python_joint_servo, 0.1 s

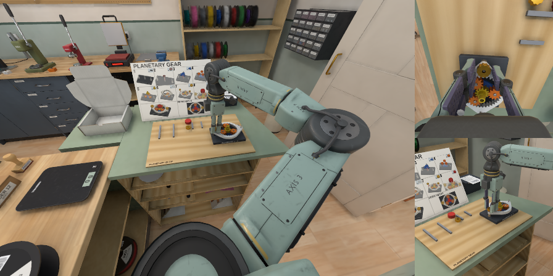R joints 71 107 -84 97 -72 93 119, 706 -177 75, 0 0 -100, 100 -3 0, 31. Torso joints 619. Camera 235 -20 491, 69 -18 -70, -25 -97 0
arm.servo_j([1.237, 1.871, -1.467, 1.690, -1.261, 1.631, 2.083])
arm.gripper.move(0.031)
torso.move(0.619)

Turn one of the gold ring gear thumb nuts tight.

arm.servo_j([1.233, 1.836, -1.437, 1.690, -1.290, 1.664, 1.651])
